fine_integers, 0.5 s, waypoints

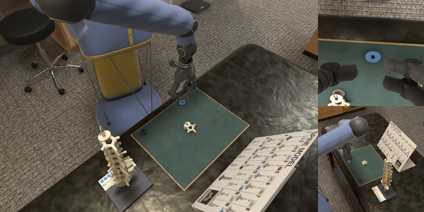R 512 176 761, 0 -1 -100, -31 95 0, 37, tips 0 -31 159, 15 28 160, -15 29 160. Base. Camera 1097 -186 1551, -56 23 -79, 41 91 -3
51163,17616,76068,4880,-30997,83,3657,0,-3051,15883,1517,2849,15985,-1517,2864,15981,0,0,0

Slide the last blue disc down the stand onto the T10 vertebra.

51302,18000,68357,5091,-30947,64,3754,0,-3029,15871,1517,2877,15996,-1517,2893,15993,11,11,0
